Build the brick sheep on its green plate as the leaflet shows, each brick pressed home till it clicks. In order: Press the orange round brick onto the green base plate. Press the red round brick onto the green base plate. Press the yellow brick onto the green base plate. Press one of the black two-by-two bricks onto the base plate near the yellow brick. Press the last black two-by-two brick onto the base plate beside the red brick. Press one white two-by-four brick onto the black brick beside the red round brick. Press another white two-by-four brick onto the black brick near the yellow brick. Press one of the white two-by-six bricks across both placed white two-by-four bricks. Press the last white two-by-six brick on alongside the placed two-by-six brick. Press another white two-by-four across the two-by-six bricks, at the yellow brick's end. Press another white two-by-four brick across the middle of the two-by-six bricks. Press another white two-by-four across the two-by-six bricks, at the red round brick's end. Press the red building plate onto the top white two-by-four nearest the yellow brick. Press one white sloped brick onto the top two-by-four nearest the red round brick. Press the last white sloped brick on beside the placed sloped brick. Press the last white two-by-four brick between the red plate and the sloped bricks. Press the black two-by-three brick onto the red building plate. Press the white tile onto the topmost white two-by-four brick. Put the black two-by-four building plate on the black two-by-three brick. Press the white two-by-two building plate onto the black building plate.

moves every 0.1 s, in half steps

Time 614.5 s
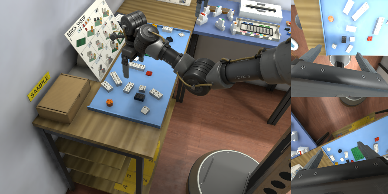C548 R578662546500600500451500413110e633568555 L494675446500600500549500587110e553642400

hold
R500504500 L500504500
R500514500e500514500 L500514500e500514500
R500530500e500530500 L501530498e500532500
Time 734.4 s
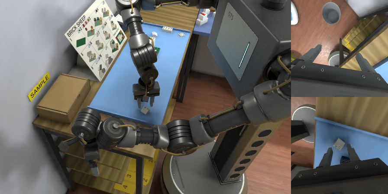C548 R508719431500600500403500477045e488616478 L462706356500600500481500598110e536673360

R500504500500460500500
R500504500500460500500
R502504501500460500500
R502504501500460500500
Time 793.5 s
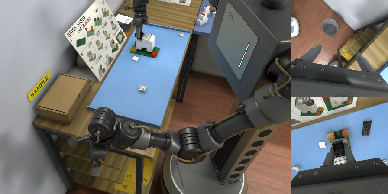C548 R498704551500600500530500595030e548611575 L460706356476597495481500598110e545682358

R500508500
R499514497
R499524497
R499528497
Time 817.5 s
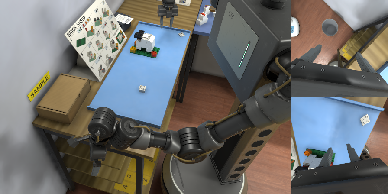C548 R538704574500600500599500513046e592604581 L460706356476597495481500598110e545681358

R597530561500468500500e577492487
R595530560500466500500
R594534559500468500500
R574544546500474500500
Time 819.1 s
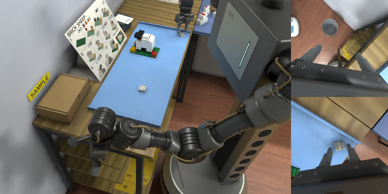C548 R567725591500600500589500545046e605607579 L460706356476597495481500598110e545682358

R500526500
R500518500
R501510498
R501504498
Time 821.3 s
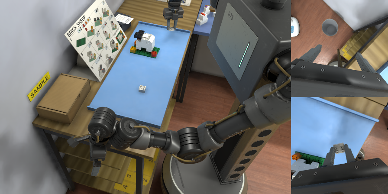C548 R544710578500600500598500520031e595606581 L460706356476597495481500598110e545682358

R403456439500534500500e421516507
R403456439500532500500e417518503
R401456438500532500500
R403456439500532500500
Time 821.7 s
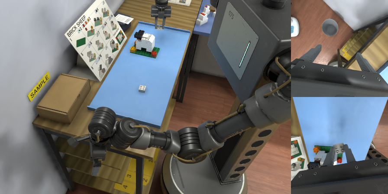C548 R525701566500600500600500498031e579608582 L460706356476597495481500598110e545681358

R405458440500534500500
R406458441500532500500
R414464444500530500500
R429488454500522500500
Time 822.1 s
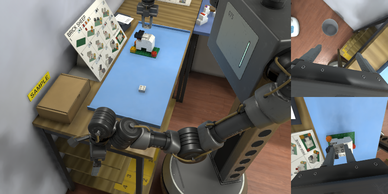C548 R507693554500600500597500476031e559609579 L460706356476597495481500598110e545681358

R449514467500514500500
R473528483
R492528494
R500518500
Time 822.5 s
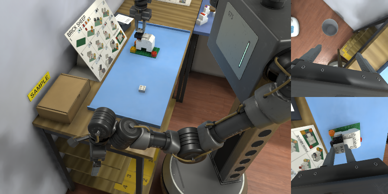C548 R500697550500600500595500470031e550611576 L460706356476597495481500598110e545681358

hold
hold
hold
R500504500
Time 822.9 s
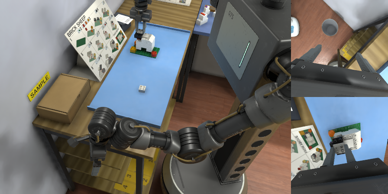C548 R500698550500600500595500470031e551611576 L460706356476597495481500598110e545681358

R500508500
R500510500
R501508498
hold
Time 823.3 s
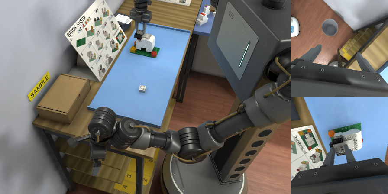C548 R500699550500600501595500470031e550611576 L460706356476597495481500598110e545681358

hold
hold
R500502496498500499500
R501502494
R499504493
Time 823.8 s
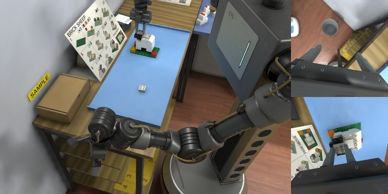C548 R500699550500600500595500470031e550611576 L460706356476597495481500598110e545681358

R500504496
R501508498
R501514503
R501524503
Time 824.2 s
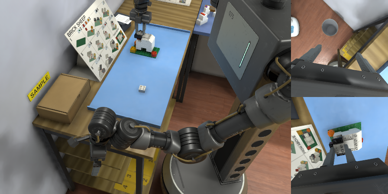C548 R500700549500600500595500470031e550612576 L460706356476597495481500598110e545681358

R501528503
R500530500
hold
hold
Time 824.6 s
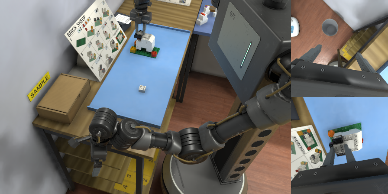C548 R500700550500600501595501470031e549612576 L461706356476597495481500598110e546681358

hold
hold
R500518500
R500508500
R500502500
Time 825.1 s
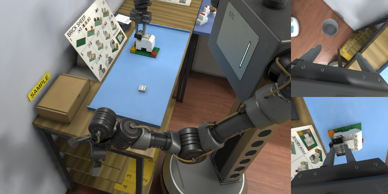C548 R500700550500600501595500470031e550612576 L460706356476597495481500598110e546682358

R500500500498500499512
R501498498
hold
hold
R500498500
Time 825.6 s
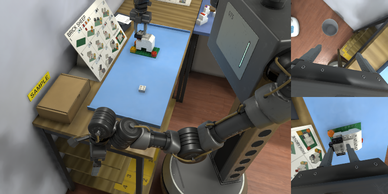C548 R500700549500600500595500470043e550612576 L460706356476597495481500598110e545681358

R500484500
R500470500
R500466496
R502470492
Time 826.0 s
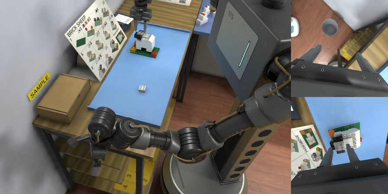C548 R500695549500600500595500470043e551611576 L460706356476597495481500598110e545681358

R501472489
R501474489
R501474489e496484498 Le499500502
R501474489e496478498
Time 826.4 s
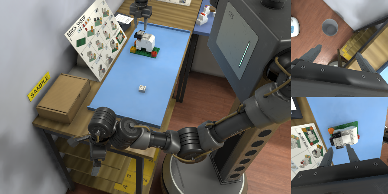C548 R500690547500600500595500470043e550609576 L460706356476597495481500598110e545681358

R500470482500500500537e493470497 Le502498501
R502470448e477468492
R500468414e454466481
R500472396e437464470
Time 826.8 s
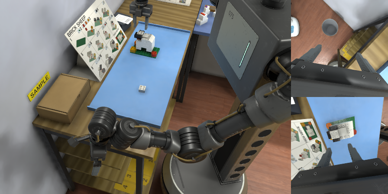C548 R500685541500600500595500470052e546604574 L460706356476597495481501598110e545681358

R500478401e436468468
R502486426e451478473
R503492451e467484480
R501496478
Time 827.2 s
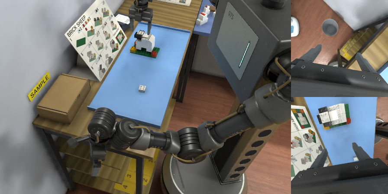C548 R500681523500600501595500470080e535598569 L460706356476597495481500598110e545681358

hold
hold
R501500498
hold
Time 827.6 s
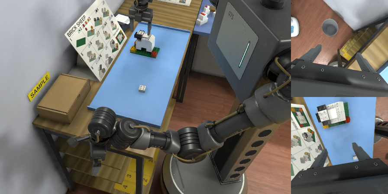C548 R500681522500600500595500470080e535598568 L460706356476597495481500598110e545681358

hold
hold
hold
hold
